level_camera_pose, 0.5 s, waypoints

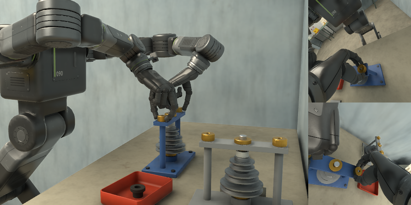R 23 193 987, 0 100 0, 83 0 -56, 26, tips 15 26 125, 23 67 125, 6 67 125, -10 43 56, -22 41 51. L 78 192 1131, 1 100 1, 100 0 -4, 26, tips 14 -25 124, 24 -66 126, 6 -66 125, -10 -43 57, -22 -42 52. Base. Camera 1168, 0 15 99, 100 1 0
R506548497500600500583500444026t500500500i500500500m500500500r500500500l500500500 L519548533501600501600500496026t500500500i500500500m500500500r500500500l500500500 B500500500

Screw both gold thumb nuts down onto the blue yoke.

R505548497499600500593501536034t500496500i500504500m500503500r500498503l500498502 L519548533500600500560500580032t500502500i500496500m500497500r500501502l500501502
